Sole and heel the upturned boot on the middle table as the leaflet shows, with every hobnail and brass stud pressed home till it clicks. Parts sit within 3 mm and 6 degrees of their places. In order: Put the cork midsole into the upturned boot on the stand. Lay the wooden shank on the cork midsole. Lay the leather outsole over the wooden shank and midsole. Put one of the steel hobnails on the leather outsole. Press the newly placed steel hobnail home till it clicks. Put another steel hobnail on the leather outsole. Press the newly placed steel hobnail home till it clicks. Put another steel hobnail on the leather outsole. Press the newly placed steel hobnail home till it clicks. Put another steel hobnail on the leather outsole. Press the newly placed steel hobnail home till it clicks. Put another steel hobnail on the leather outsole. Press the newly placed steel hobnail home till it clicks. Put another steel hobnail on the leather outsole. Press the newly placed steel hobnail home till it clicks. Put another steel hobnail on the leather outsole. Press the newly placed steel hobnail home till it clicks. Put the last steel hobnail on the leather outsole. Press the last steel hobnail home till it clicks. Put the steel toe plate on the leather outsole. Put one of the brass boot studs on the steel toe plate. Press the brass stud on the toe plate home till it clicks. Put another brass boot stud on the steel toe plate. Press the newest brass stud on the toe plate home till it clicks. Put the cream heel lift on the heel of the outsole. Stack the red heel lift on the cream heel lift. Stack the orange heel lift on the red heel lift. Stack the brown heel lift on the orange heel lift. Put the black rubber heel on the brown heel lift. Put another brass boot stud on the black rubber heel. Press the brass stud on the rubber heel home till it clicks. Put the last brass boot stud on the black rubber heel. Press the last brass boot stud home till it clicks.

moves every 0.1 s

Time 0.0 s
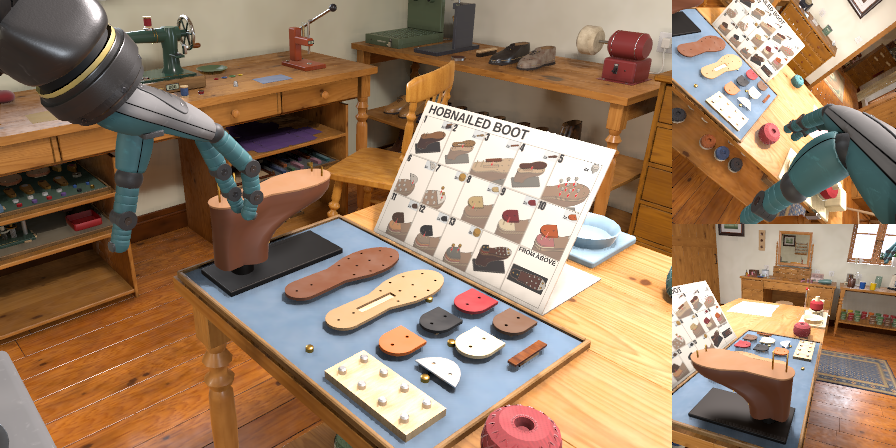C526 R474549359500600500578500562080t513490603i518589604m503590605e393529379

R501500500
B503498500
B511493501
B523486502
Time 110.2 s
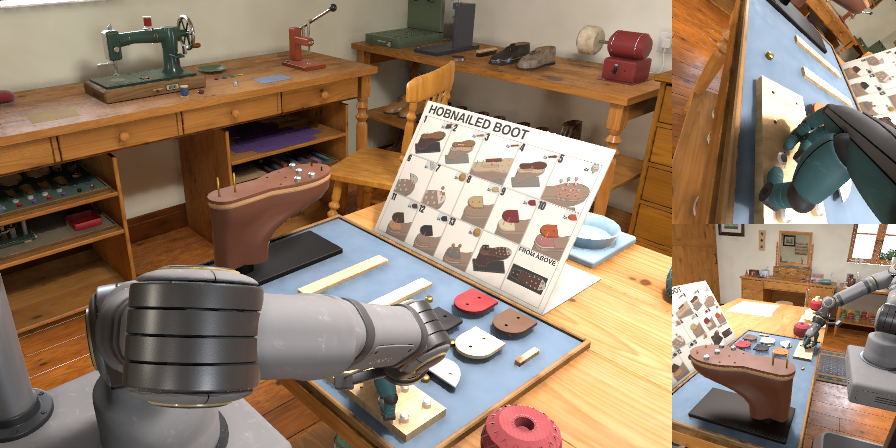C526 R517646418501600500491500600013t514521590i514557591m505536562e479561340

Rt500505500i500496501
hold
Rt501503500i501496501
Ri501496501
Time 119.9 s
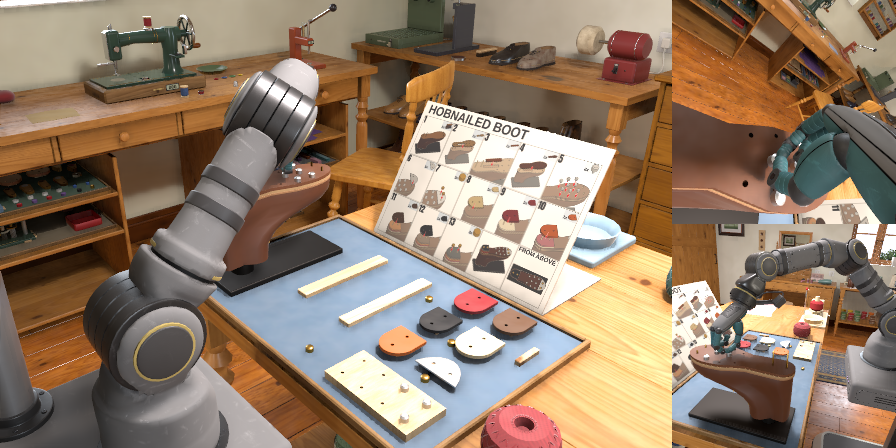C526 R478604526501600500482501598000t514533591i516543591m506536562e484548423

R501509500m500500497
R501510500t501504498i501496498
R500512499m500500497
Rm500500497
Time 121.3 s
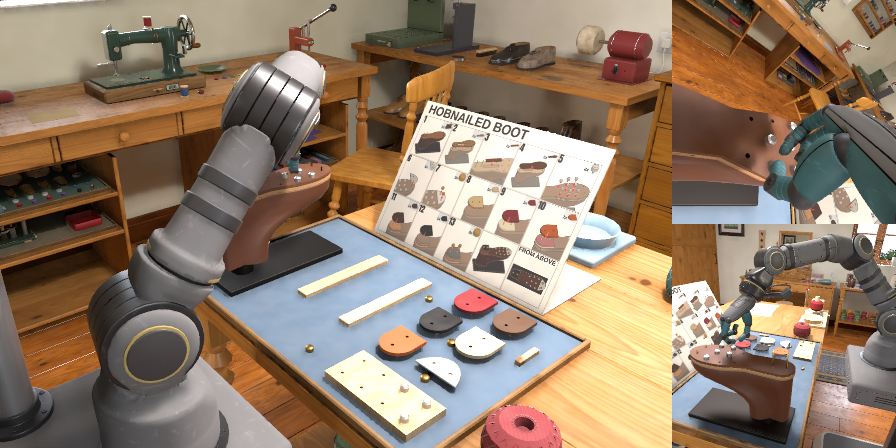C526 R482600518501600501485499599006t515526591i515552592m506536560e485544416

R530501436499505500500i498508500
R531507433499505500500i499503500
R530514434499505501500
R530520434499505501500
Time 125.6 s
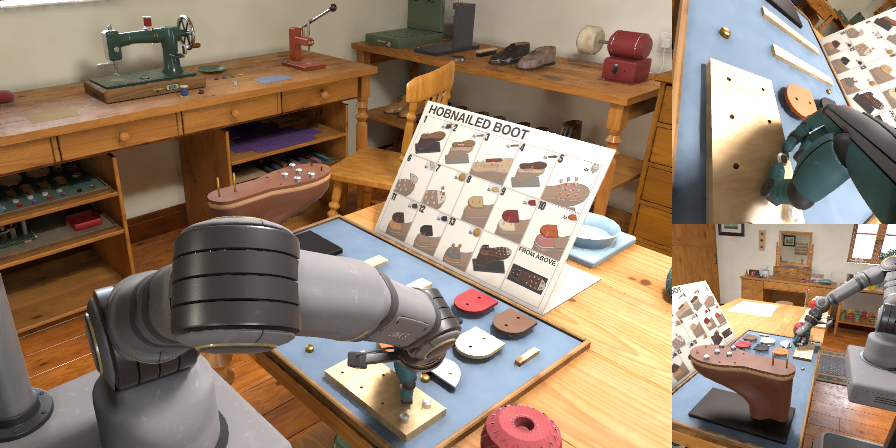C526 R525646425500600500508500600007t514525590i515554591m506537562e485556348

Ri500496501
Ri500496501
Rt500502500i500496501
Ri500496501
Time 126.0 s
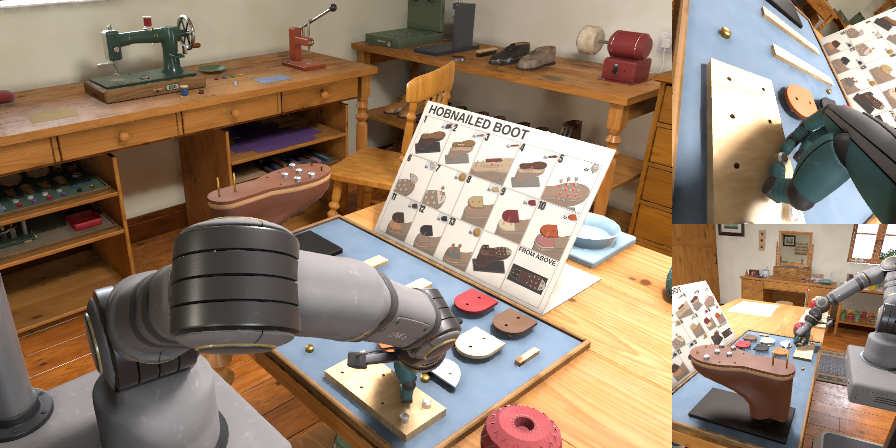C526 R525646425500600500508500600004t514527590i515550591m506537562e485556348

Rt500498500i500496500
Rt500499500i500499500
Rt500502499i500498499m500500498
Rm500500497
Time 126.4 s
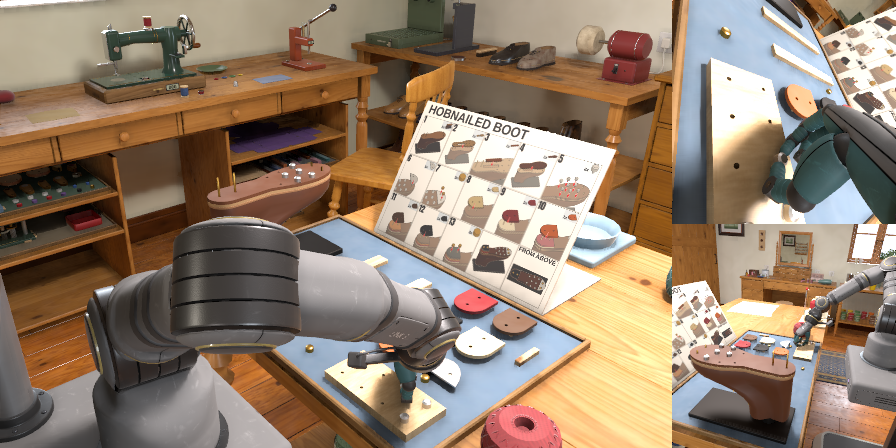C526 R525646425500600500508500600003t514527590i515548591m506537561e485556348

Rt501504499i501497499
Rm500500497
hold
Rm500500497
hold
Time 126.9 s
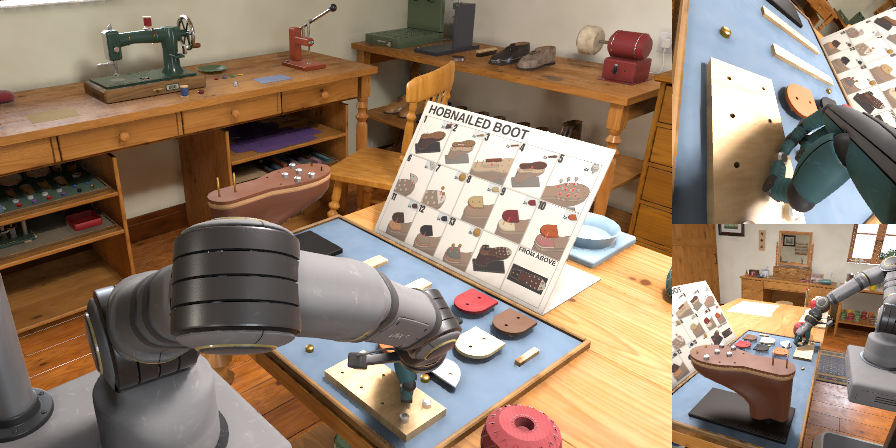C526 R526646425500600500508500600003t515527590i516548591m506537557e485557348

hold
R500498500m500500498
R500493501
R500483501
R498473504
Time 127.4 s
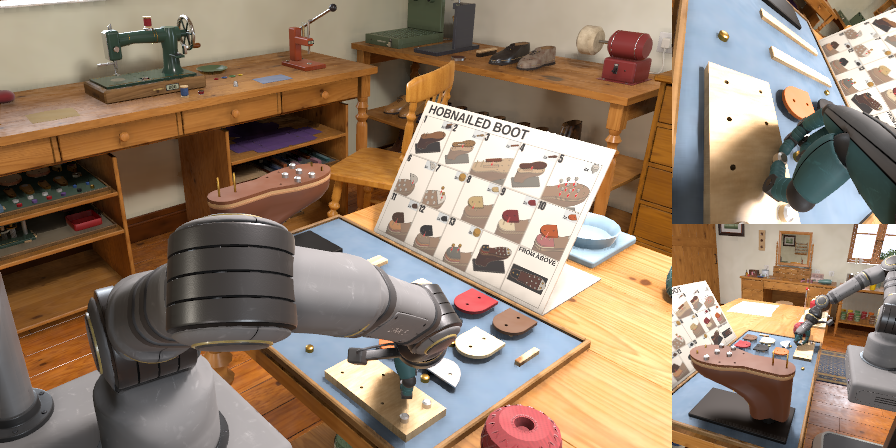C526 R525644425500600500508500600003t515527590i516548591m506537555e484556348

R493467516
R486466530
R479467546
R475468555
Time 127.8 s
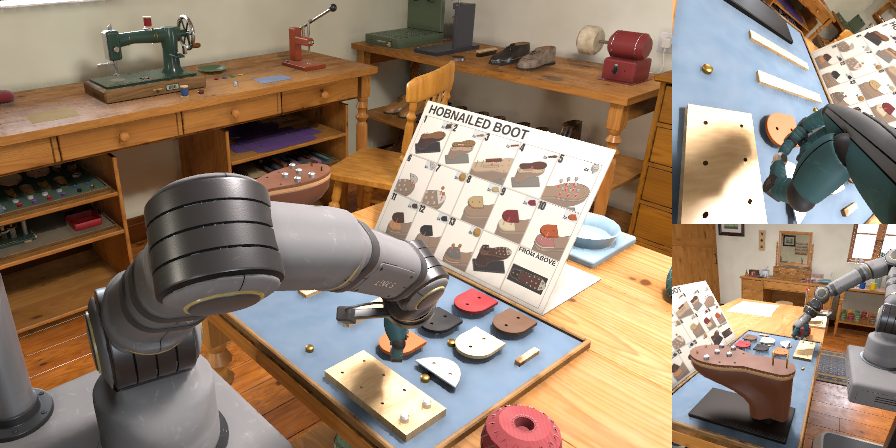C526 R521633434500600500508500600003t515527590i516548591m506537554e481550352

R472469561
R471469563
R470470564
R470470564
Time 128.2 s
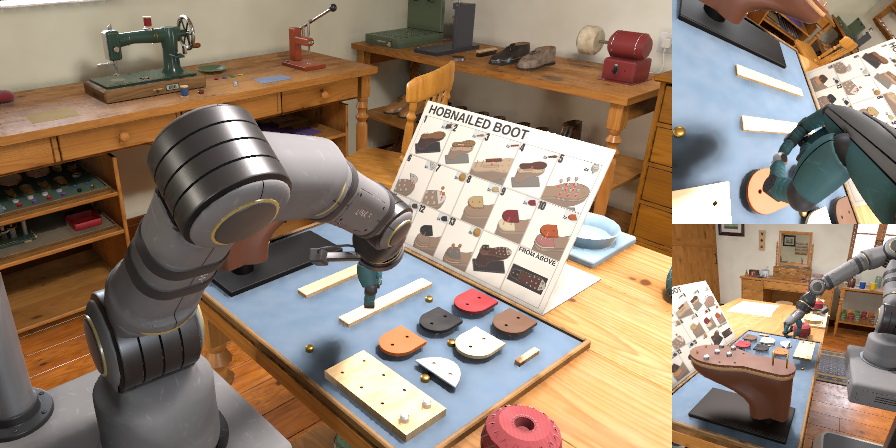C526 R513624453500600499508501600002t515527590i516548591m506537554e480542364

R470470564
R470469563
R470469563
R471469563
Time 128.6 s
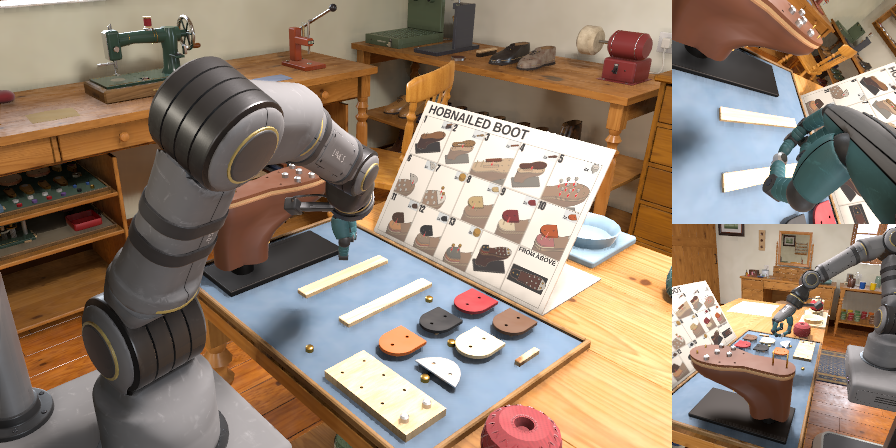C526 R504615472500600499508501600002t515527590i516548591m506537554e478536378

R471469563
R471469564
R470470564
R470471565
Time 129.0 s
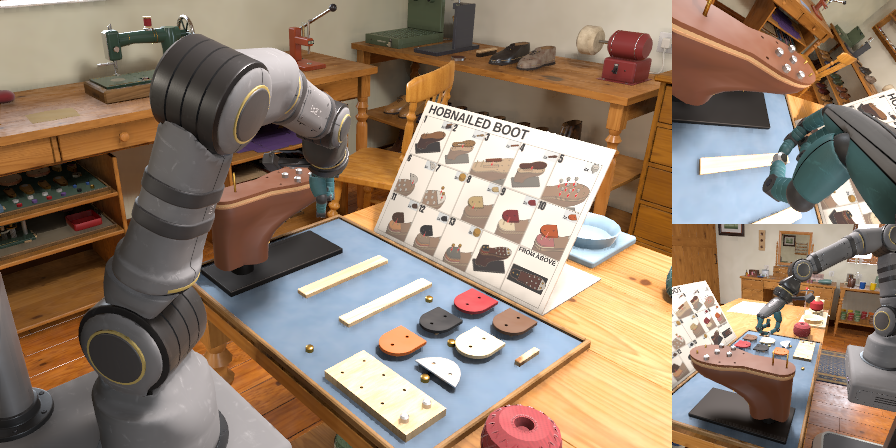C526 R495606491500600499508501600002t515527590i516548591m506537554e475533392

R469476566
R468482567
R468490568
R467497568
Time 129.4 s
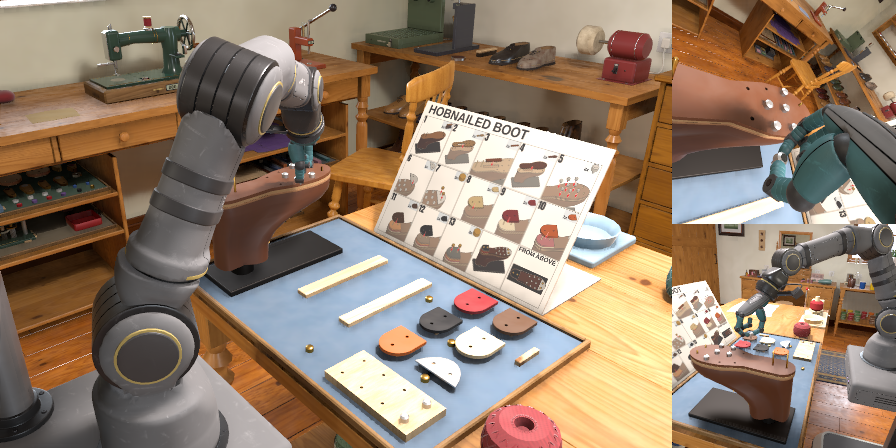C526 R485600511500600500508500600002t515527590i516548591m506537554e476536406

R468501568
R469504565
R475508553
R481511538
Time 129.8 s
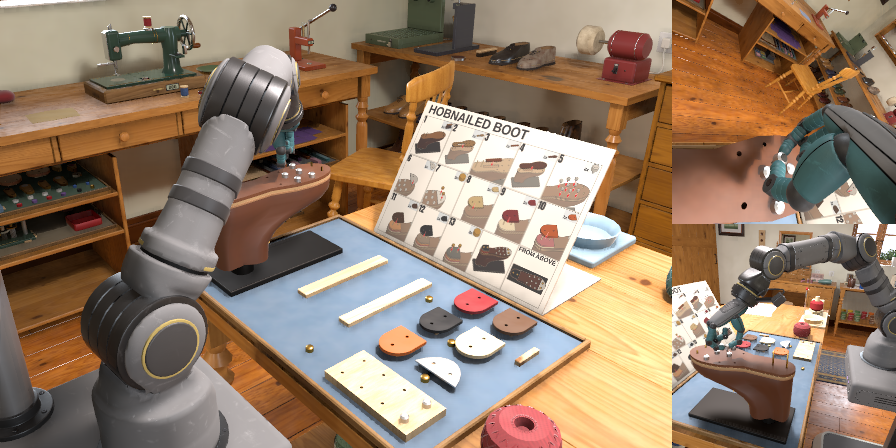C526 R476601530500600499508501600002t515527590i516548591m506537554e477544424

R489510522
hold
hold
hold
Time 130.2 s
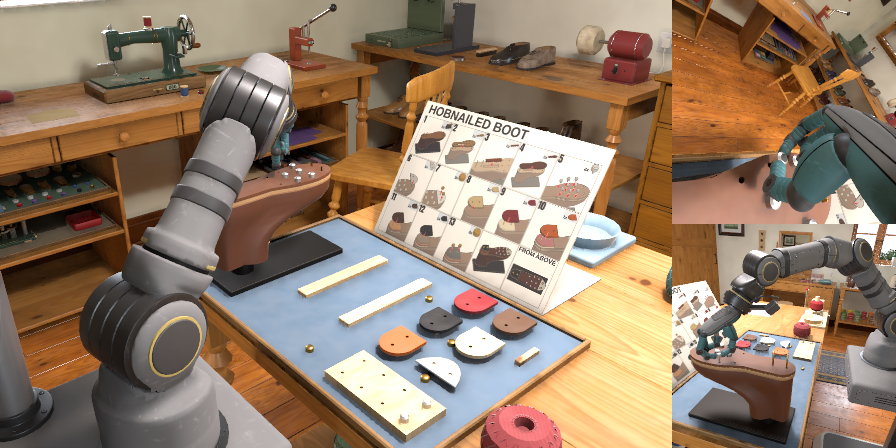C526 R474603534500600500508500600002t515527590i516548591m506537554e476548429

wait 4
R501499498
hold
hold
R501499499
hold
hold
R501501499
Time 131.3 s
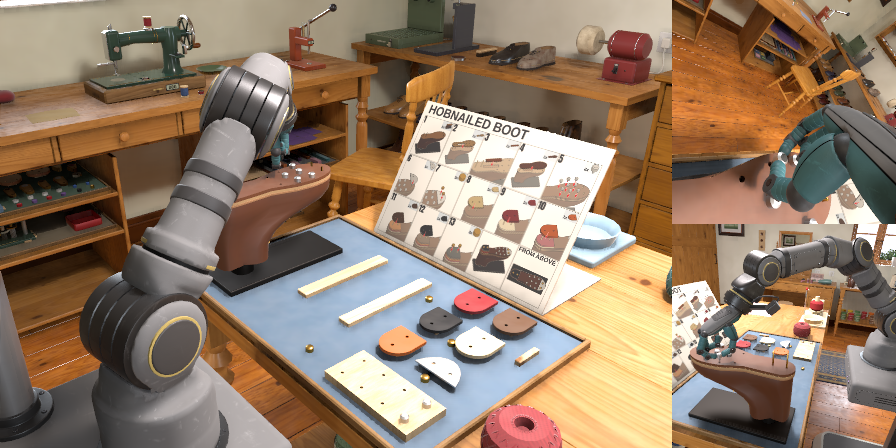C526 R474603533500600500508500600002t515527590i516548591m506537554e476548429

R502503499
R502505499
R502506499
R501506500
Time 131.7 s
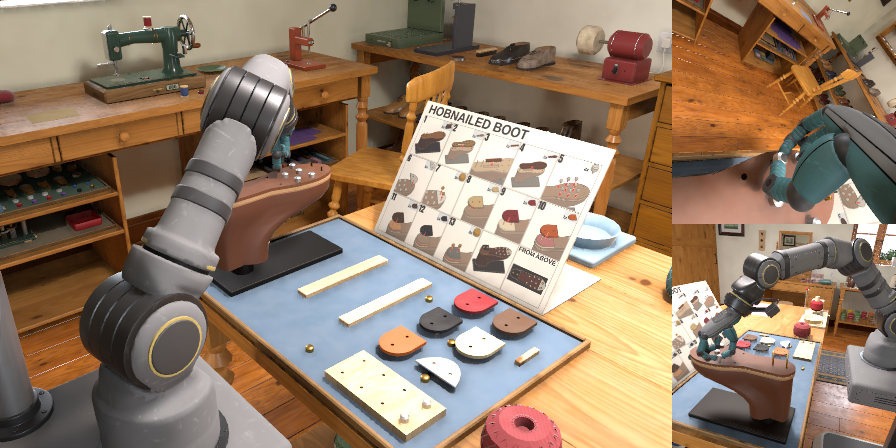C526 R474605533500600500508500600002t515527590i516548591m506537554e476548429

R501505500
R500504500t500501500i500499500
Rt500499500i500501500
Rt500498500i500502500
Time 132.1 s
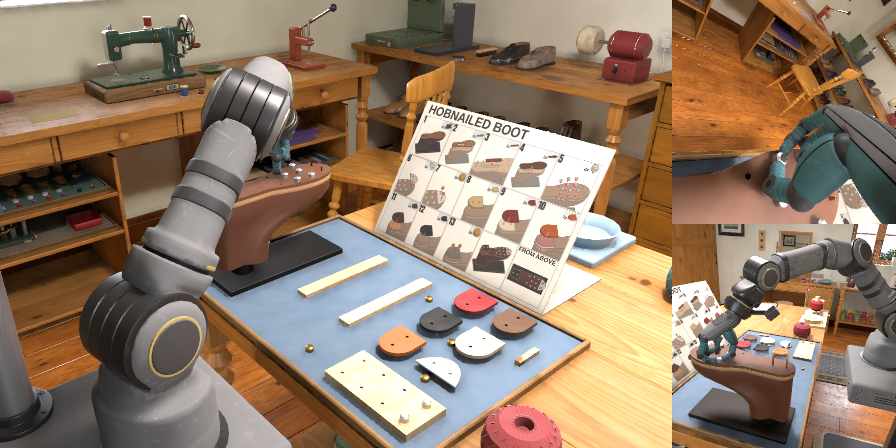C526 R474606534500600500508500600004t515526590i516549591m506537554e476548429

R501500499t500498500i500502500
Rt500497500i500503500
R501499499
Rt500499500i499504500m500500503
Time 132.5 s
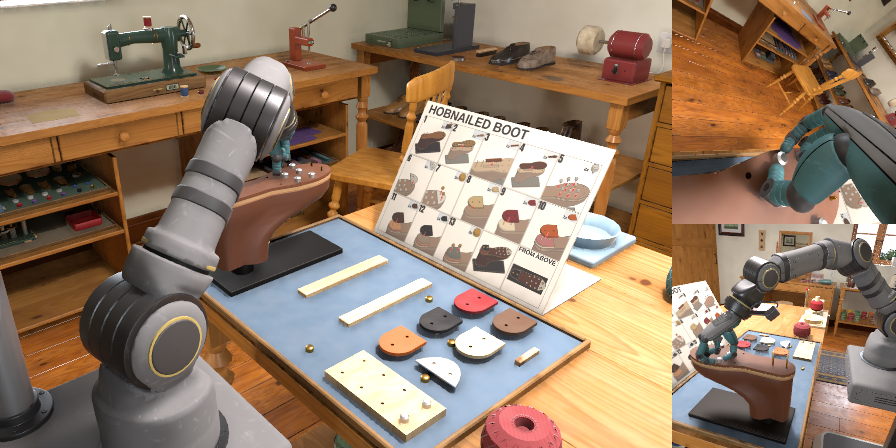C526 R474606533500600500508500600008t515524590i516552591m506537555e476548429

Rm500500505
Rm500499506
Rm500500505
hold
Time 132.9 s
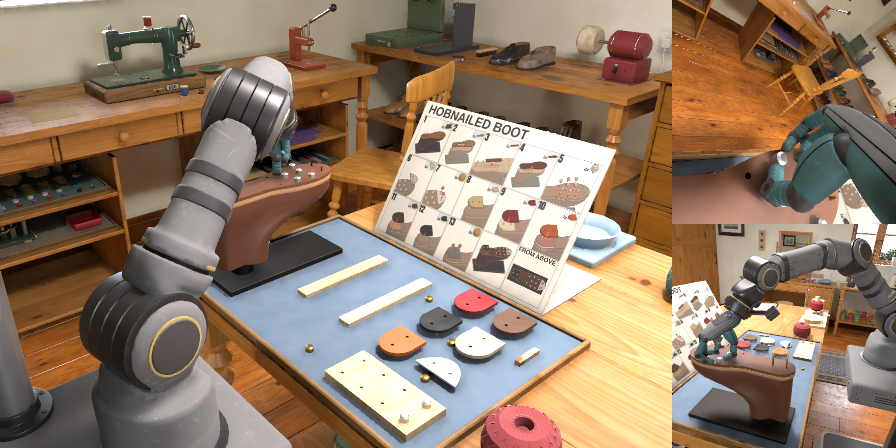C526 R474606533500600500508500600009t515524590i515555591m506537561e476548429

hold
R500494499
R500489498t500502500i500498500
R500488498t500505500i500496500
Ri500496500
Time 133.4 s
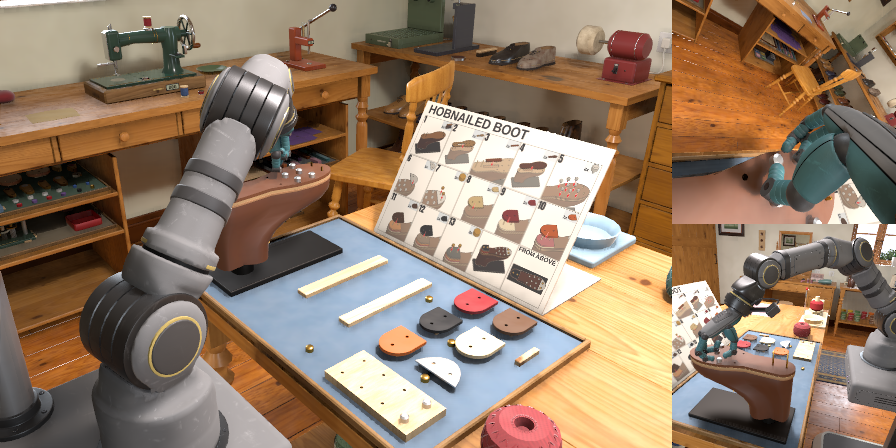C526 R474604533500600500508500600007t515525590i515553591m506537562e476548429

Ri500496500
Ri501496500
Rt500501500i501496500
Rt500502500i501496500
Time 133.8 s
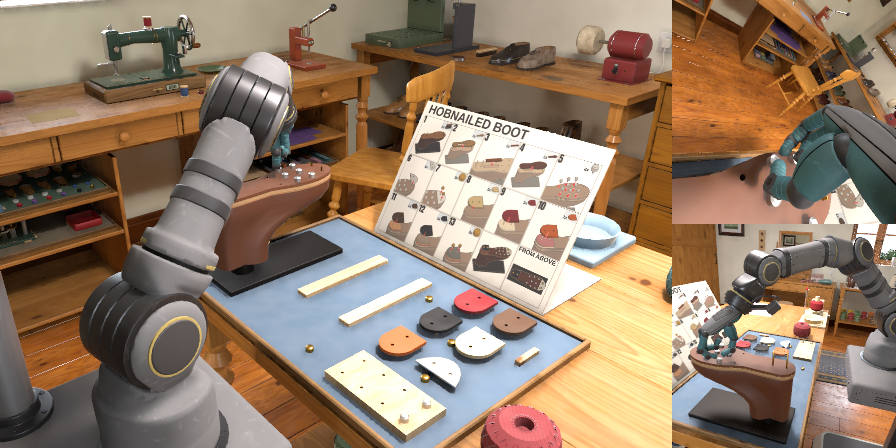C526 R474603533500600500508500600001t515529590i516548591m506537562e476548429

Rt500503500i500496500
Rt500504500i500496500
Rt500504500i500496500
Rt500504500
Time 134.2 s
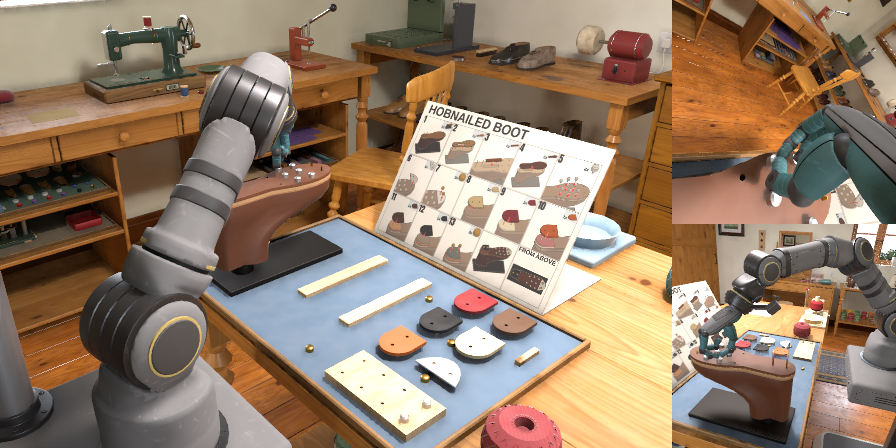C526 R474603533500600500508500600000t515533591i516543592m506537562e476548429

R501502500t500504500
R501505500t500500499
R501507500t500502498i501497498m500500499
R501508499m500500498
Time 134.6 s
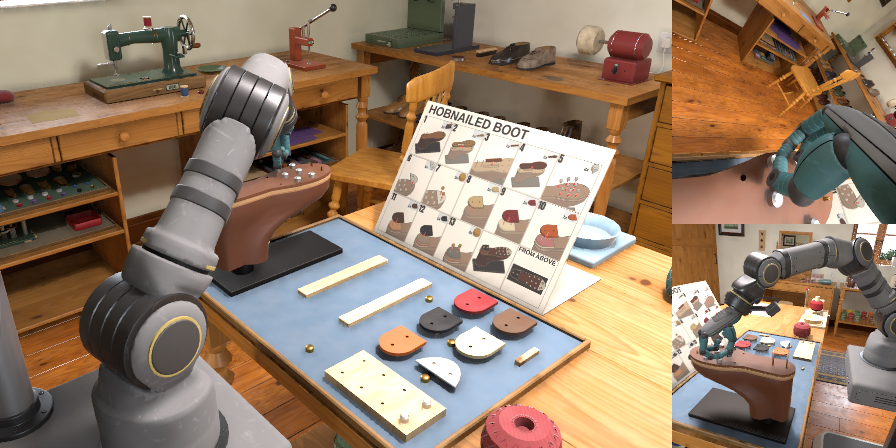C526 R474604533500600500508500600000t515533590i516543591m506537561e476548429

R501510499t501503498i501496498m500500497e504503501
R501511499t500504499
R501511499t501504499m500500497
hold
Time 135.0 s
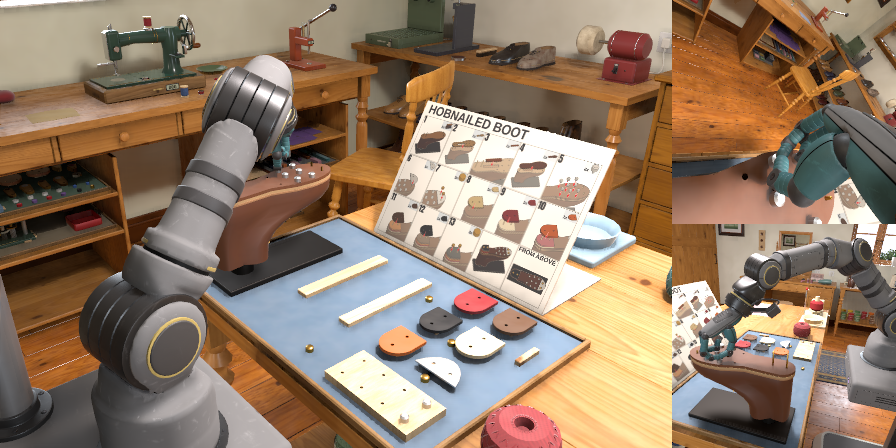C526 R474605533500600501508499600000t515534589i517542590m506537558e477548429

Rm500500497
hold
Rm500500498
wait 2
R500498499
R502488496500500500500m500501499
R508484482500499500500t500500501i499500501m500500501
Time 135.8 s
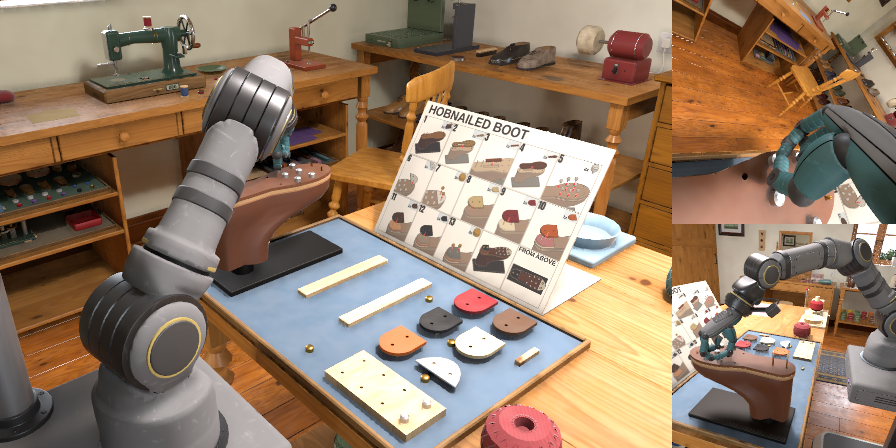C526 R474604533500600500508500600000t515534590i517542590m506537555e477548429

R515482464t500493502i499509501m500500505
R522486446500498500500t500488501i498515501m500499507
R527492435500497500500i498514500m499500506
R529497429499497500500
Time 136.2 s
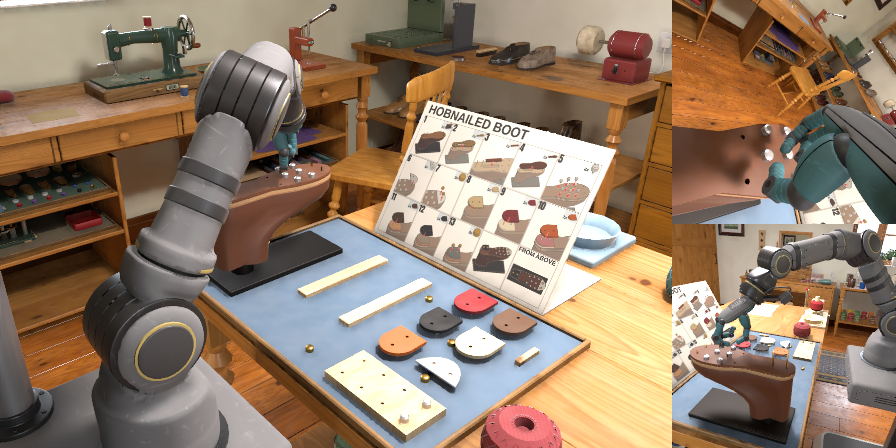C526 R479600521500600502507498600008t515524591i515555592m506536561e477540416

R530502427499497500500i499503500e492477440
R529508427498497500500e489481443
R529513427498497500500e489487446
R528519428498497500500e493492449
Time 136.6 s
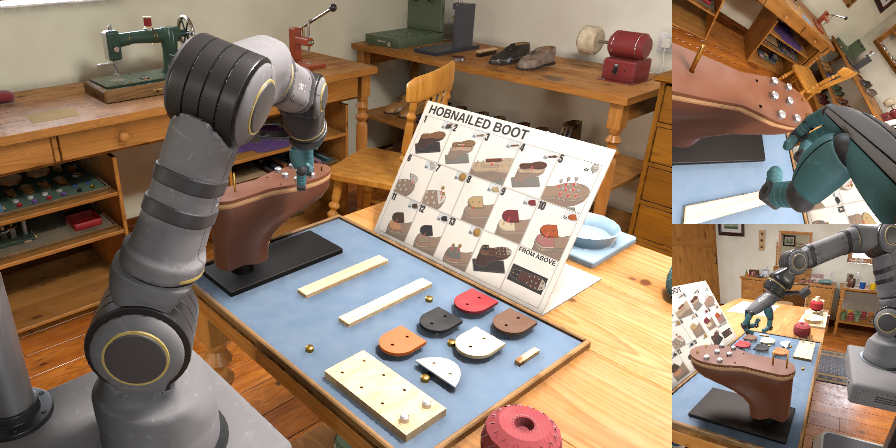C526 R488601499500600501504499600013t515522591i514558592m505537562e475534398

R528523429499497500500
R528525430499497500500
R528526430
R528525430500497500500
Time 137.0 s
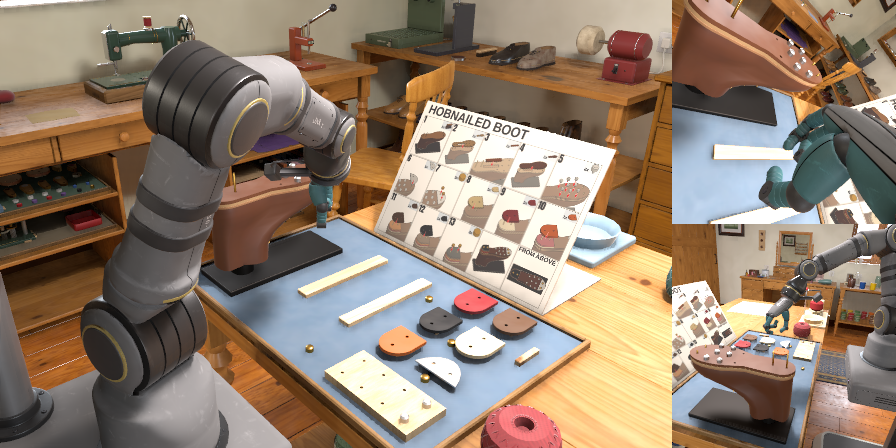C526 R497608478501600500501500600013t515522591i514558592m505537562e476534382

R527525431500497500500
R527525431500497500500
R527526431499497500500
R528526431499497500500
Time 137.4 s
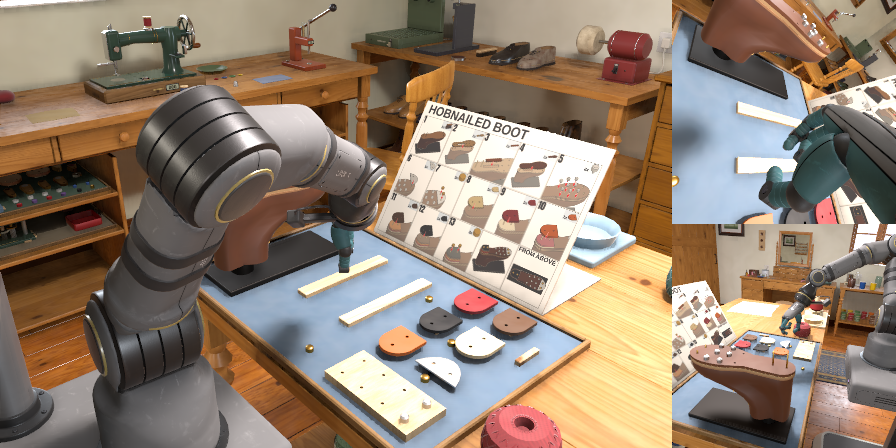C526 R505616457501600501498499600013t515522591i514558592m505537562e478540365

R528527431499497500500
R528527431499497500500
R527527431499497500500
R527527432499497500500
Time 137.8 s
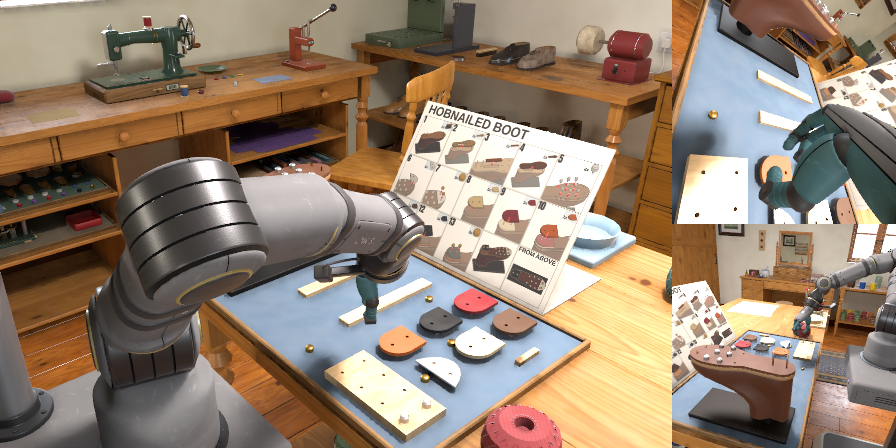C526 R514624437501600501495499600013t515522591i514558592m505537562e477549350

R527527432499497500500
R526529436499497500500
R524530441
R518532457
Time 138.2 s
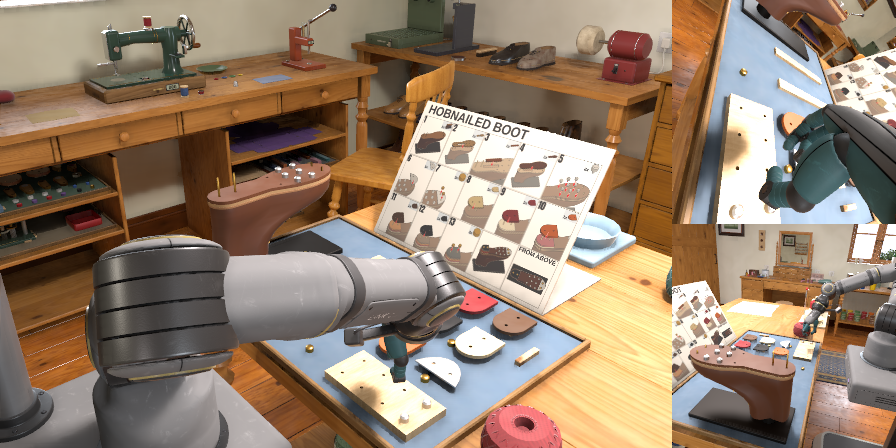C526 R521633417501600501492499600013t515522591i514558592m505537562e474557341

R511531473499499501500
R505523487
hold
R501506498
